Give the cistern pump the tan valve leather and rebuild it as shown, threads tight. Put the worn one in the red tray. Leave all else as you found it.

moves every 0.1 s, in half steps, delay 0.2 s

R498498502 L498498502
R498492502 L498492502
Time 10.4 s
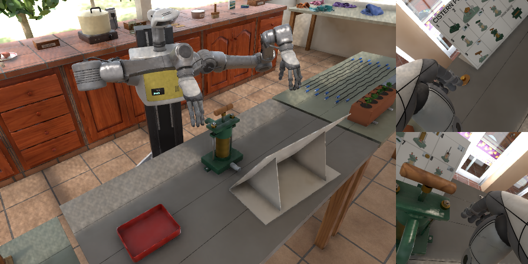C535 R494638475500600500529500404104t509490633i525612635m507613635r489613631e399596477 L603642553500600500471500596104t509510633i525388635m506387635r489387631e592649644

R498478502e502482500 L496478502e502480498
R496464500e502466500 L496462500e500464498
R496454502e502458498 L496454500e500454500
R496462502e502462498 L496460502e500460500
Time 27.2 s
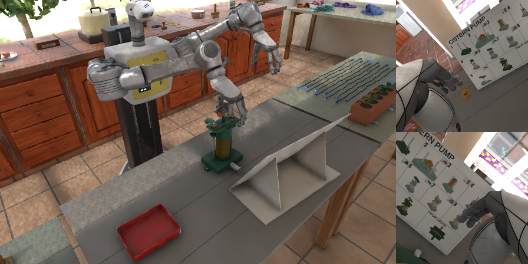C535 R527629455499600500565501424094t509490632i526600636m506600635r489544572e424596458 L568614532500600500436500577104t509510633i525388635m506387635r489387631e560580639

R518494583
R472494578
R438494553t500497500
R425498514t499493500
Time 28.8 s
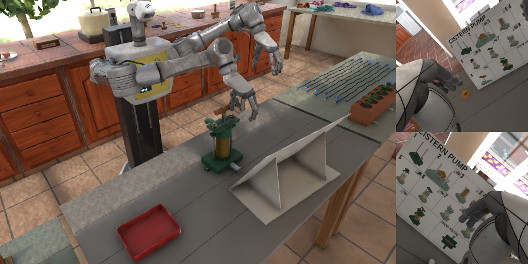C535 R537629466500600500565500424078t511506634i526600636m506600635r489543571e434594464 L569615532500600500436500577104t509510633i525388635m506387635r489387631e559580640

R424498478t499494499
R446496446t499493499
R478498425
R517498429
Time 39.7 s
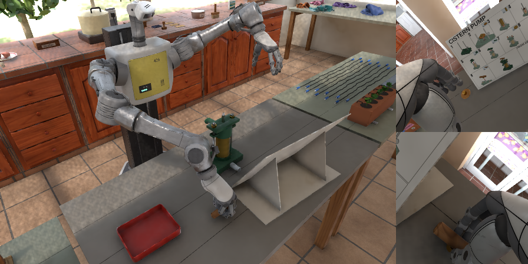C535 R516688401495600507573509432018t516532634i525566635m507564635r489547560e422615454 L569614532500600500436500577104t509510633i525388635m506387635r489387631e559580640

Rt498516495
Rt497516495
Rt497516495
R498498502t497516495
Rt497516495
Rt497516495
Rt497516495
Rt497516495
Rt497516495 Lm500501500
Rt497516495 Li498500500m499513501r500507501
Rt497516495 Li495500500m499546486r499535497
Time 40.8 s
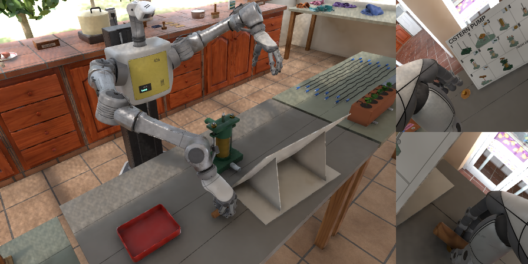C535 R516688401495600507573509432017t516532634i525566635m507564635r489547560e422616454 L569614532500600500436500577104t509510633i525388635m506387635r489387631e559580640

Rt497516495 Li493500500m499557464r500565471
Rt497516495 Li494500500m501547451r500558448
Rt497515495 Lm501521463r503531446
Rt497515495 Lm501506484
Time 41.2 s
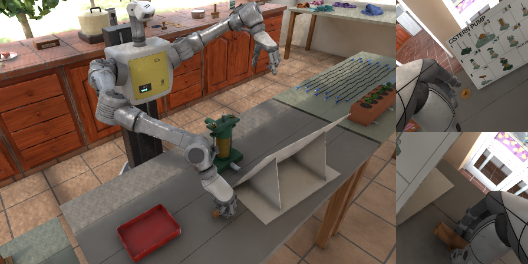C535 R516688401495600507573509432017t516532634i525566635m507564635r489547560e422616454 L569614532500600500436500577080t509510633i519388635m505441611r487441616e559580640

Rt496515495 Lm501502493r500499490
Rt496515495 Lm500500495r500500497
Rt496515496 Lt500498501i499502501
Rt498507499i500496499m500497499 Lt501494501i499508501
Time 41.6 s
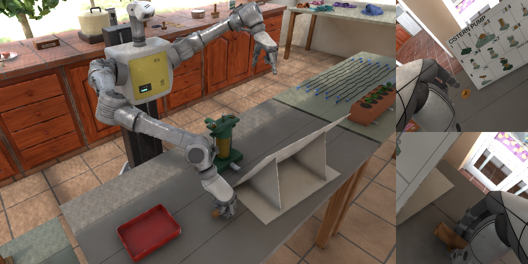C535 R516688401495600507573509432018t516532633i525566635m507564635r489547560e422616454 L569614532500600500436500577073t509510633i517388634m507453583r489456573e559580640

R498498502500498500500t500499500i500501500m500500501 L496498500500498500500t501491501i499512501
R498498502500500500500m500501500 Lt501490500i500510500
R496500502500502500500 L498498500500502500500i500505499
Rt500500499i500501500m500501499 Li500505499
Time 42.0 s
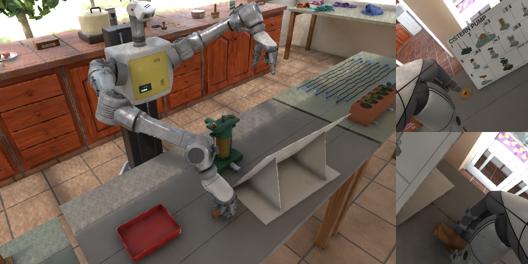C535 R516688401495600507573509432020t515530634i526567635m507565636r489547560e422616454 L569614532500600500435500576062t510504634i516399637m506453580r489457572e559580640

Rt500499500i500502500m500502500 L498498500500498498500t500498498i500508496
R498480500t499495500i500506500m500506500r500499501 L496498500500498498500t501494499i500510493
R498456502t499491500i500510500m500512500r500498505 L496498500500502500500t502491496i500510490
R491432517500494498500t499492500i500510500m500512500r500499506 Lt502490493i500509492
